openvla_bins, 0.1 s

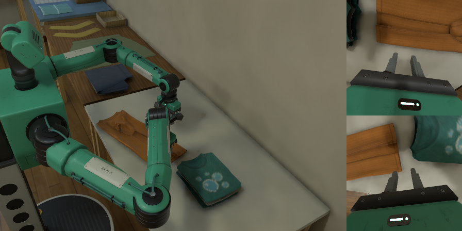R -30 144 1278, 12 67 73, 73 44 -52, 34. L -23 22 1439, -3 78 62, -73 -44 52, 34. Base. Camera 1045, 4 -79 -61

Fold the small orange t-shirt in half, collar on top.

125 130 133 128 128 128 79 134 137 127 128 127 128 80 128 128 128
